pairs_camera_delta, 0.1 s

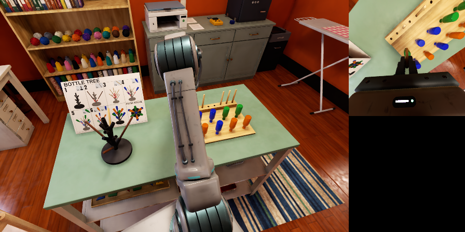R 57 -121 892, 12 69 71, 93 17 -32, 9. Base. Head -28 46. Camera 789, -1 -70 -71

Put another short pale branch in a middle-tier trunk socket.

position x=-37 y=+11 z=-39 rotation rx=-0.9 ry=-2.3 rz=-7.3 grip=-9 | base forward=+0 left=+0 turn_left=+0.0
